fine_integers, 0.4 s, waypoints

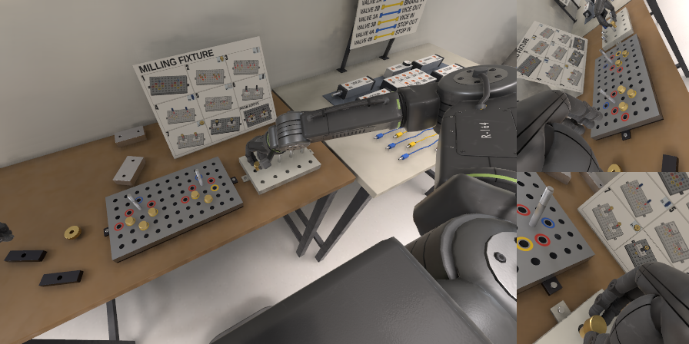R 490 -218 85, -1 -1 -100, 95 32 -1, 13, tips 12 27 104, 20 52 105, 5 52 105, -8 35 48, -18 35 43. L 429 337 210, 0 0 -100, -42 91 0, 81, tips 13 10 103, 18 -89 104, 3 -90 105, -11 -90 102, -24 -88 86. Base. Camera 120 -34 582, 55 -28 -79, -45 -89 0
49044,-21814,8533,18321,25506,-188,1253,1245,2678,10362,1989,5157,10521,501,5226,10509,-803,3469,4759,-1809,3482,4294,42919,33686,21012,-6750,30628,47,8060,1265,1035,10330,1771,-8904,10425,333,-8953,10525,-1053,-9012,10209,-2363,-8788,8574,0,0,0

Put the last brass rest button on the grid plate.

50741,-8989,7945,20545,23828,35,0,1312,4172,9865,1861,4426,10293,447,4473,10135,-903,3569,4659,-1756,3411,4339,42891,33693,20986,-6850,30616,-59,8060,1264,1034,10330,1775,-8904,10425,332,-8953,10525,-1056,-9012,10209,-2365,-8787,8574,-16,-63,-4
